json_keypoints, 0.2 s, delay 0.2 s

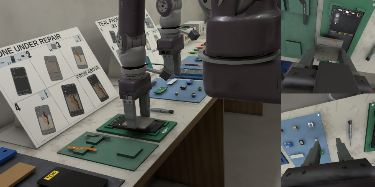R 386 -247 103, 0 0 -100, 0 100 0, 44. L 384 0 45, 0 1 -100, 1 -100 -1, 66. Base. Camera -75 730 428, 49 -80 -34, -87 -49 -9
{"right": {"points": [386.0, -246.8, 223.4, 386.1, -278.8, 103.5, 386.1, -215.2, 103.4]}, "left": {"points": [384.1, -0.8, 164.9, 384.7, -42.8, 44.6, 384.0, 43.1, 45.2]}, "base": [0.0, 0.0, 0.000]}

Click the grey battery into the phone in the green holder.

{"right": {"points": [385.8, -246.6, 223.4, 386.0, -278.7, 103.5, 386.0, -215.1, 103.4]}, "left": {"points": [392.4, -29.3, 154.5, 393.2, -67.5, 34.5, 392.5, 8.6, 34.4]}, "base": [0.0, 0.1, 0.000]}
